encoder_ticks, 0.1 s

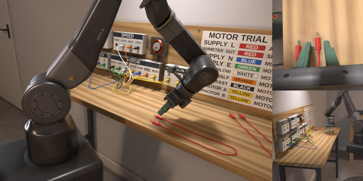R joints 16 40 89 30 74 -138, 455 -58 862, -18 55 -82, 95 31 0, 24. Torso joints 396. Base. Camera -32 -545 1187, 55 76 -34, 82 -57 5
2225,2504,3062,2387,2892,481,24,396,0,0,2048

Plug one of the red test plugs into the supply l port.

2216,2525,3076,2396,2858,469,24,396,0,0,2048
